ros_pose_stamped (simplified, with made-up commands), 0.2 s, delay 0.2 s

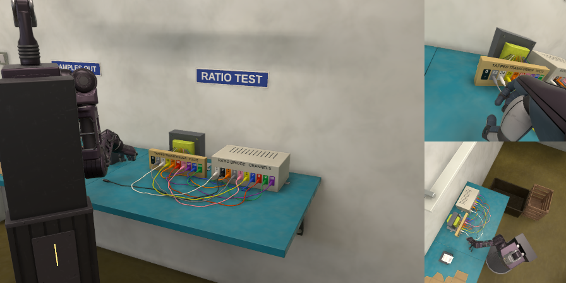R 340 -364 94, 37 -6 -93, 5 -99 9, 9, tips 15 24 91, 14 56 91, 5 36 62, -8 34 56, -18 33 50. Base. Camera -1385 -18 724, 87 -40 -30, -42 -91 0
pose: {position: {x: 0.3396, y: -0.3640, z: 0.0942}, orientation: {x: 0.981, y: 0.035, z: 0.188, w: 0.040}}
gripper: {position: 0.0094}
thumb: {thumb_x: 0.0145, thumb_y: 0.0240, thumb_z: 0.0907}
index: {index_x: 0.0144, index_y: 0.0557, index_z: 0.0913}
middle: {middle_x: 0.0050, middle_y: 0.0362, middle_z: 0.0622}
ring: {ring_x: -0.0084, ring_y: 0.0339, ring_z: 0.0555}
little: {little_x: -0.0181, little_y: 0.0330, little_z: 0.0502}
base: {forward: 0.0000, left: 0.0000, turn_left: 0.000}

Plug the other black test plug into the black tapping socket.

pose: {position: {x: 0.3295, y: -0.3166, z: 0.0783}, orientation: {x: 0.962, y: 0.186, z: 0.197, w: -0.016}}
gripper: {position: 0.0099}
thumb: {thumb_x: 0.0144, thumb_y: 0.0233, thumb_z: 0.0904}
index: {index_x: 0.0143, index_y: 0.0559, index_z: 0.0911}
middle: {middle_x: 0.0049, middle_y: 0.0365, middle_z: 0.0616}
ring: {ring_x: -0.0084, ring_y: 0.0338, ring_z: 0.0551}
little: {little_x: -0.0179, little_y: 0.0331, little_z: 0.0502}
